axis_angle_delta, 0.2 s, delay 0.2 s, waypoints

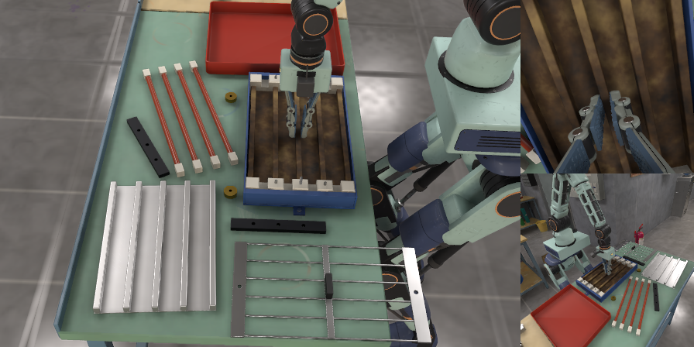R 378 52 37, 0 0 -100, -100 0 0, 11. Base. Camera 476 982 941, -2 -66 -75, -100 -2 4

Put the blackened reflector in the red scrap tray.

position: 0.3 -2.0 6.7; rotation: 0.01 -0.02 1.00 5.4; gripper: 0.0
base: 0.0 0.0 0.0
